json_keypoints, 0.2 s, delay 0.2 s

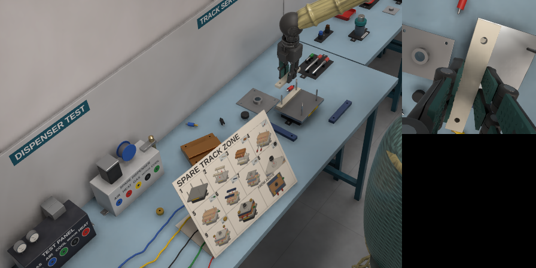R 753 -175 178, 5 1 -100, -98 -18 -5, 23. Base. Camera -333 953 1440, 60 -38 -70, -62 -78 -11
{"arm": {"points": [746.8, -176.2, 297.9, 774.4, -171.2, 179.2, 731.7, -178.9, 176.9]}, "base": [0.0, 0.0, 0.000]}

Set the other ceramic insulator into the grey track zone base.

{"arm": {"points": [690.4, -213.3, 282.1, 705.3, -210.5, 162.6, 685.6, -214.0, 161.7]}, "base": [0.1, 0.0, 0.000]}
